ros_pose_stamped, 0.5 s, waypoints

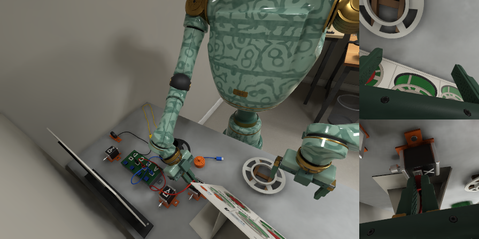R 488 -18 71, 0 58 -82, -100 1 0, 9. L 350 271 150, 1 0 -100, 0 100 0, 110. Base. Camera 714 188 697, -53 -51 -68, -59 79 -13
right_pose: {position: {x: 0.4881, y: -0.0182, z: 0.0712}, orientation: {x: -0.669, y: 0.678, z: 0.215, w: 0.215}}
right_gripper: {position: 0.0088}
left_pose: {position: {x: 0.3503, y: 0.2714, z: 0.1503}, orientation: {x: 0.000, y: 1.000, z: 0.000, w: 0.003}}
left_gripper: {position: 0.1100}
base: {forward: 0.0000, left: 0.0000, turn_left: 0.000}

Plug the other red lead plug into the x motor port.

right_pose: {position: {x: 0.4882, y: -0.0183, z: 0.0545}, orientation: {x: -0.669, y: 0.680, z: 0.212, w: 0.213}}
right_gripper: {position: 0.0000}
left_pose: {position: {x: 0.3510, y: 0.2712, z: 0.1499}, orientation: {x: 0.001, y: 1.000, z: 0.000, w: 0.003}}
base: {forward: -0.0001, left: 0.0000, turn_left: 0.000}
